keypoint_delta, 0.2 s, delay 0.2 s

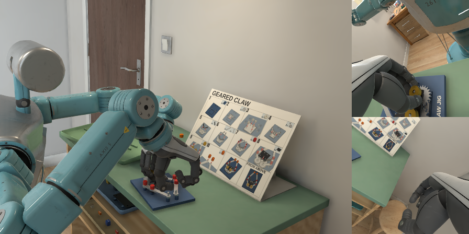R 21 367 654, 0 100 0, 90 0 44, 8, tips 18 30 107, 18 63 108, 6 43 74. L -60 518 1044, 0 100 -1, 38 1 92, 16, tips 16 -30 124, 24 -62 125, 6 -60 124. Base. Camera 574, 1 30 95, 100 -5 0

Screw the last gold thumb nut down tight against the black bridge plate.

R500499500500501500500501500t500499500i500500500m500500500 L500500500497500486500500518t500486496i499510497m500506498 B500500500
